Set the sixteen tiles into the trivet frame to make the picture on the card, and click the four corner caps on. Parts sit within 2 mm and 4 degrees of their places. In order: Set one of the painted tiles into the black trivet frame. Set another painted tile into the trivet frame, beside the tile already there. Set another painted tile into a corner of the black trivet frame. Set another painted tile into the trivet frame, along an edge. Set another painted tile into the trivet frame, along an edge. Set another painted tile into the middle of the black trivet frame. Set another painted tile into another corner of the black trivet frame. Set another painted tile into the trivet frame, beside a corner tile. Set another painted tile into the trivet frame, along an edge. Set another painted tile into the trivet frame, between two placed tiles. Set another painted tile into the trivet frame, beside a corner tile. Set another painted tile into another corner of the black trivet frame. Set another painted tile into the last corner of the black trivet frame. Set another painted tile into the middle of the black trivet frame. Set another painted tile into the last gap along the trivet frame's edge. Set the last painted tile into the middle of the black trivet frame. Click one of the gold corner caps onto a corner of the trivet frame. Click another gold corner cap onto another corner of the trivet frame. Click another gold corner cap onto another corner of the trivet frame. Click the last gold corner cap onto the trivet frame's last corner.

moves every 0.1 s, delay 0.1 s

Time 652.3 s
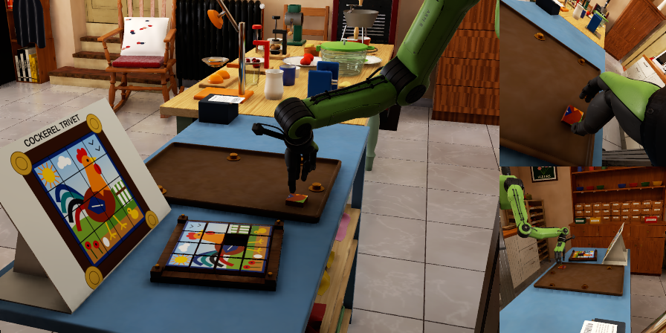C521 R528634566500600504533496594056t515511624i524582625m506583625r490540566e586573568

hold
R501508500499499500500
R502516501498498500500
R502520501498499500500
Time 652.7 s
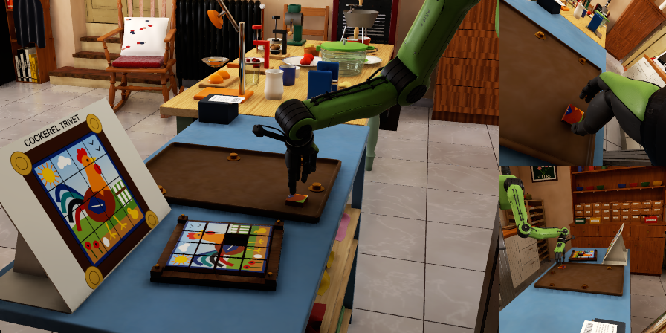C521 R528636566500600503532497595056t515511624i524582625m506583625r490540566e587573568

R501519500498501500500
R500515499
R500511499499501500500
R500506500
